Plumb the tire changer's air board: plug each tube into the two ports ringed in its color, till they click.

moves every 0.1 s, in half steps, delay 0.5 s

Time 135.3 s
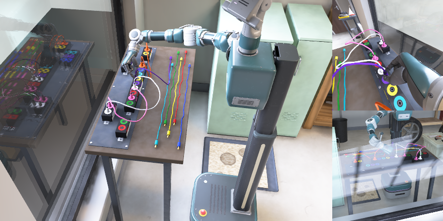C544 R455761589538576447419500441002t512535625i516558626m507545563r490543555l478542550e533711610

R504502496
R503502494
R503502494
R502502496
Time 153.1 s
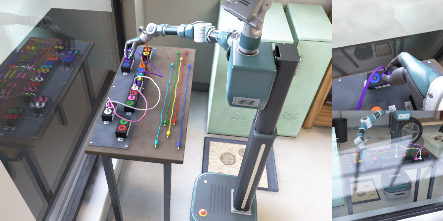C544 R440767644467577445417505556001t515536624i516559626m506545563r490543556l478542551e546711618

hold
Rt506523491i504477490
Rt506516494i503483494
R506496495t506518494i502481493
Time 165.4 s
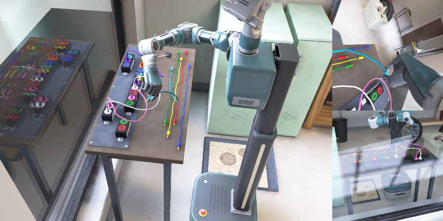C544 R480734517475596486542498409002t515536623i516560625m507545562r489543555l478542551e525705606

R475500591497550472500
R475500593495552472500
R477500595493552473500
R475500597491550473500e528486517
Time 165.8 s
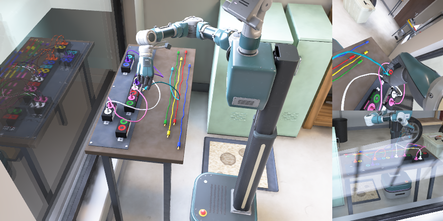C544 R476734536492600498507499400001t515536624i516560625m507545562r489543555l478542551e532701613

R475500597489550473500
R474498601486550475500
R476500603484550475500
R476502607482550478500
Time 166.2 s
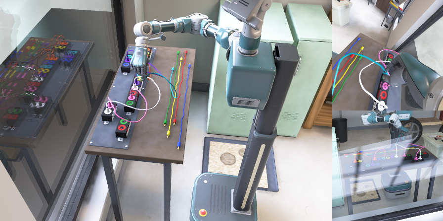C544 R471734555512599495471499404001t515536624i516560625m507545562r489543555l478542551e539699618

R476502609480550480500
R477502615478550482500
R479510615476550484500t502511496i501489496
R483544594477548488500t502509497i501490497e502516498
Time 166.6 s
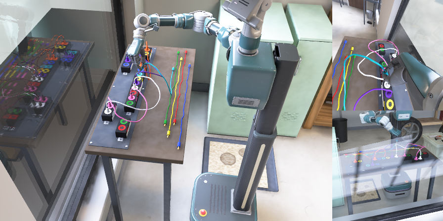C544 R466734575526594479439499421001t515536624i516560625m507545562r489543555l478542551e545697621

R488580567477544490500t502512496i502488496e503532494
R495598535485530493500t502514495i502486495e499538490
R499592512492516497500t502517494i503483494
R502572498t502514495i502486495
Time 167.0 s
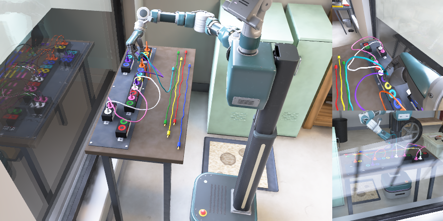C544 R461734597528585456415500447001t515536624i516560625m507545562r489543555l478542551e547698622

R502554496500502500500t501509497i502489497
R502534496
R502520498
R502508498
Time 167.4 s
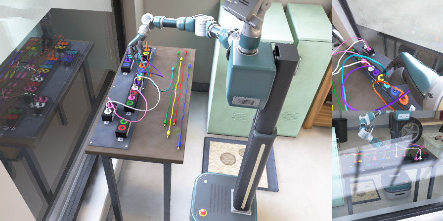C544 R458749610519576438404500471001t515537624i516560625m507545562r489543555l478542551e548703621

R502504496
hold
R504500498
hold
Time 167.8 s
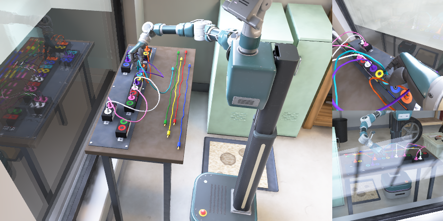C544 R458760609518576437404500472001t515537624i516560625m507545562r489543555l478542551e547708619

hold
hold
hold
hold
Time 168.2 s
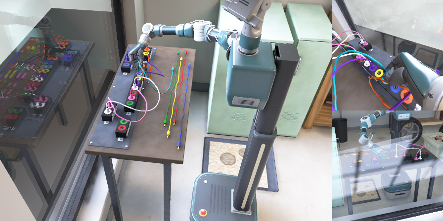C544 R458761609518576438404500472001t515537624i516560625m507545562r489543555l478542551e546709619

hold
R504498496
hold
hold
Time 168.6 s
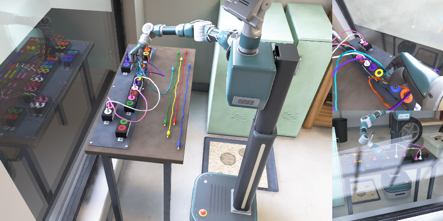C544 R458761609518576438404500472001t515537624i516560625m507545562r489543555l478542551e546709619

hold
hold
hold
hold
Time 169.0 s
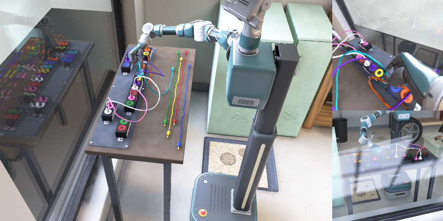C544 R458761609518576438404500472001t515537624i516560625m507545562r489543555l478542551e546709619

hold
hold
hold
R504502500494500499500
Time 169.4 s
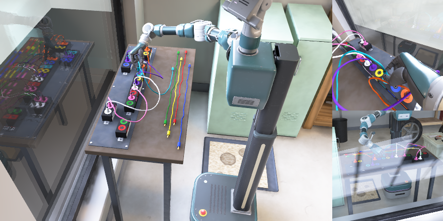C544 R458761609518576438404500472001t515537624i516560625m507545562r489543555l478542551e547709619

R506506503486500497500
R507510505482500498500
R506510501488500499500
R504506498
R502502496
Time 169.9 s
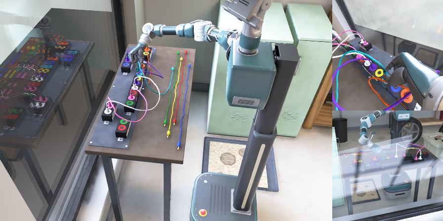C544 R458761609518576438404500472001t515537624i516560625m507545562r489543555l478542551e547709619

R502502496500500500500
R502502496
R502502496
R502502496
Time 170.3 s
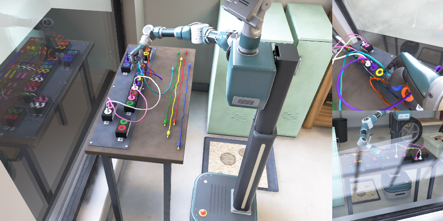C544 R459763610519569431404499472001t515537624i516560625m507545562r489543555l478542551e543712616

R502502496
R502502498
R504502498
R504502496
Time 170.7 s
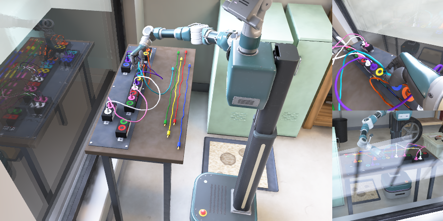C544 R459764610519569430404499472001t515537624i516560625m507545562r489543555l478542551e542712616

R504504496t501512496i502486495
Rt501515495i502484494
R504506498t501517494i502481493
R504506498t501519493i503479492
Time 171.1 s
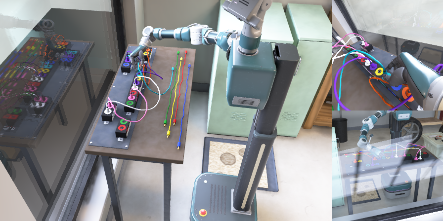C544 R458765610519569430404499472001t515537624i516560625m507545562r489543555l478542551e542712615

R504508498t502521491i504477490
R504510496t502523491i505476490
R504510496
R502498498i502476489
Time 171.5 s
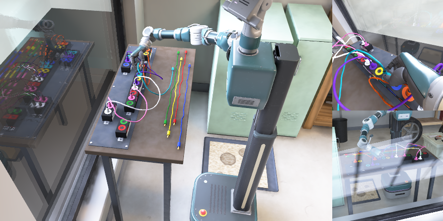C544 R458765610519569430404499472001t516537624i516560625m507545562r489543555l478542551e541713615

R504496498
hold
hold
hold
